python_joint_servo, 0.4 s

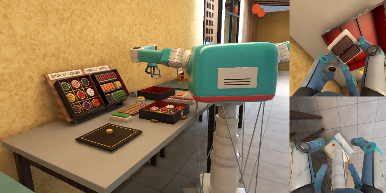R joints 78 78 -71 131 94 -83 -116, 356 -276 894, 0 -1 -100, -99 -10 0, 80, tips 0 -47 123, 47 0 123, 0 46 123, -46 0 123. L joints 72 73 -58 82 -88 96 -83, 515 435 935, -1 0 -100, -30 -96 0, 68, tips 0 62 124, 8 0 124, 0 -19 91, -9 0 123. Torso joints 371. Base. Camera -1189 392 1188, 97 6 -24, 6 -100 -4
right.servo_j([1.353, 1.358, -1.239, 2.284, 1.635, -1.452, -2.027])
right.gripper.move(0.080)
right.move_thumb(0.000, -0.047, 0.123)
right.move_index(0.047, 0.000, 0.123)
right.move_middle(0.000, 0.046, 0.123)
right.move_ring(-0.046, 0.000, 0.123)
left.servo_j([1.258, 1.278, -1.010, 1.428, -1.533, 1.675, -1.445])
left.gripper.move(0.068)
left.move_thumb(0.000, 0.062, 0.124)
left.move_index(0.008, 0.000, 0.124)
left.move_middle(0.000, -0.019, 0.091)
left.move_ring(-0.009, 0.000, 0.123)
torso.move(0.371)
base.move(0.000, 0.000, 0.000)

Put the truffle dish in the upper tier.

right.gripper.move(0.079)
right.move_middle(0.000, 0.047, 0.123)
left.servo_j([1.196, 1.225, -1.042, 1.393, -1.573, 1.583, -1.761])
left.gripper.move(0.053)
left.move_thumb(0.000, 0.050, 0.126)
left.move_index(0.006, 0.000, 0.123)
left.move_ring(-0.007, 0.000, 0.123)
